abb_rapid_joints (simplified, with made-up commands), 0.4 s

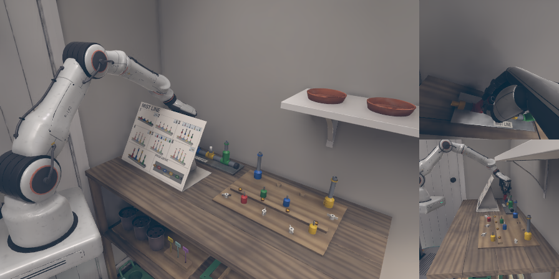R joints -34 39 79 -44 41 47, 721 377 111, -1 2 -100, 100 0 -1, 4, tips 20 52 176, 34 79 177, 9 77 177, -14 60 80, -31 59 72. Torso joints 488. Base. Camera 110 -726 639, 52 74 -41, 82 -57 2
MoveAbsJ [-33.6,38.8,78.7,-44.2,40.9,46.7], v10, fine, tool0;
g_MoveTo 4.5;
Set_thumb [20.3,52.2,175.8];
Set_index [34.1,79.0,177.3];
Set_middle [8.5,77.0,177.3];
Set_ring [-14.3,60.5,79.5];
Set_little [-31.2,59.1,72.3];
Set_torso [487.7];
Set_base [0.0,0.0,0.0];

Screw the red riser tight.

MoveAbsJ [-38.9,50.2,59.6,-61.6,77.4,69.9], v200, fine, tool0;
g_MoveTo 0.0;
Set_thumb [22.7,65.4,171.6];
Set_index [32.6,73.3,175.5];
Set_middle [8.9,71.4,174.6];
Set_ring [-14.5,61.4,79.0];
Set_little [-30.5,58.7,72.7];
Set_base [-0.1,-0.1,0.0];
